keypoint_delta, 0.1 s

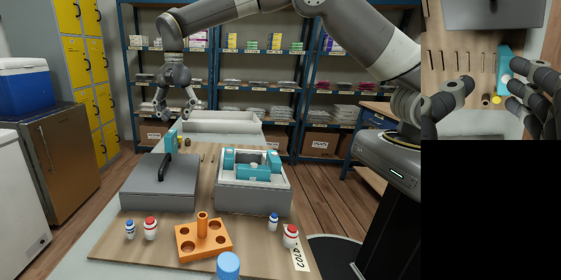R -117 218 739, 0 100 -1, -99 0 11, 41, tips 0 -33 176, 30 31 178, 0 31 178, -30 32 178. Base. Camera 418, 1 39 92, 100 -2 0

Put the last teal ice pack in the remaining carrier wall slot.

R477516521504500503495499504t500499500i500500500m500500500r500500500 B500500500
